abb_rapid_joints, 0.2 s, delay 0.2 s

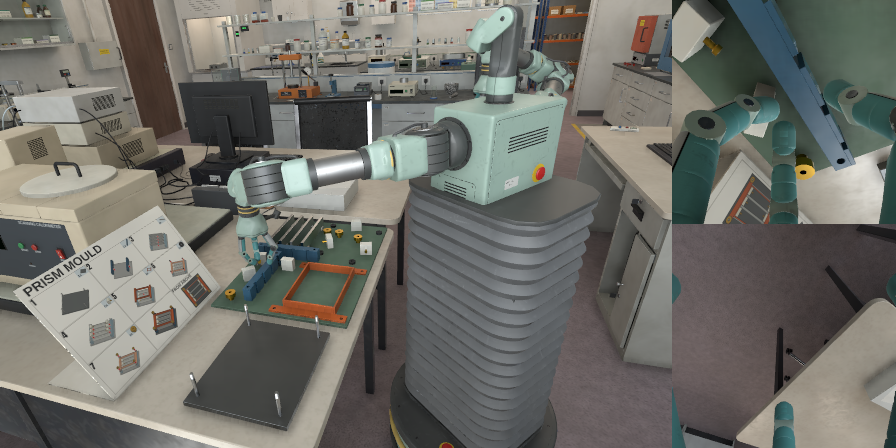R joints 107 66 -64 134 -114 147 153, 285 -300 373, 0 0 -100, 72 70 0, 142, tips 0 -82 147, 71 41 147, -71 41 147. L joints 83 78 -101 92 -117 85 -150, 411 529 81, 0 0 -100, -77 -64 0, 27, tips 0 39 147, 11 -6 147, -11 -6 147. Torso joints 351. Base. Camera -598 861 692, 76 -47 -44, -55 -84 -6
T_ROB_R: MoveAbsJ [106.7,66.1,-64.3,134.4,-114.0,147.3,153.4], vmax, fine, tool0;
T_ROB_R: g_MoveTo 142.1;
T_ROB_R: Set_thumb [0.0,-81.8,146.7];
T_ROB_R: Set_index [70.7,40.8,146.7];
T_ROB_R: Set_middle [-70.7,40.8,146.7];
T_ROB_L: MoveAbsJ [83.2,77.7,-101.5,92.0,-116.9,85.4,-150.0], vmax, fine, tool0;
T_ROB_L: g_MoveTo 27.0;
T_ROB_L: Set_thumb [0.0,39.4,146.5];
T_ROB_L: Set_index [11.0,-6.3,147.0];
T_ROB_L: Set_middle [-10.7,-6.3,147.0];
Set_torso [350.8];
Set_base [0.0,0.0,0.0];

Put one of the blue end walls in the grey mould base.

T_ROB_L: MoveAbsJ [81.6,77.1,-101.7,91.3,-116.3,83.1,-149.2], vmax, fine, tool0;
T_ROB_L: g_MoveTo 23.7;
T_ROB_L: Set_thumb [0.0,39.5,146.5];
T_ROB_L: Set_index [8.4,-4.7,146.3];
T_ROB_L: Set_middle [-8.7,-5.3,146.4];
Set_base [0.1,-0.2,0.0];
